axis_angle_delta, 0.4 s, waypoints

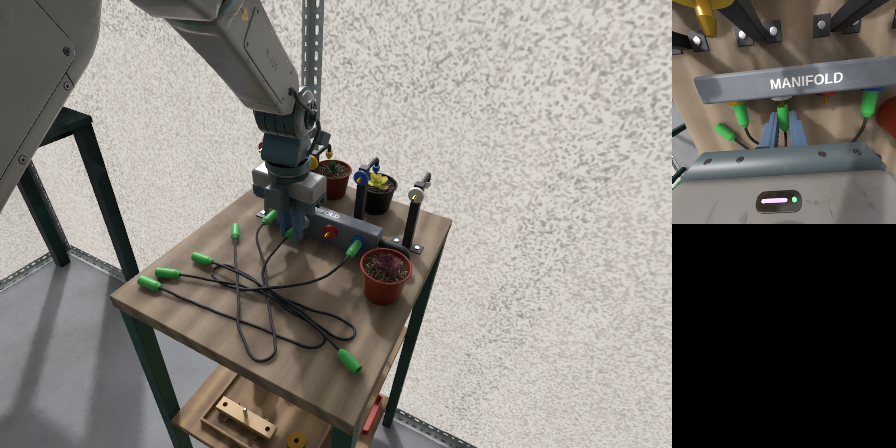R 662 -38 37, 6 -2 -100, -26 -96 0, 14. Camera 136 -206 477, 78 14 -61, 22 -97 6

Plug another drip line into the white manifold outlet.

position: 1.0 -0.3 0.0; rotation: 0.08 -0.99 0.10 0.5; gripper: 0.0
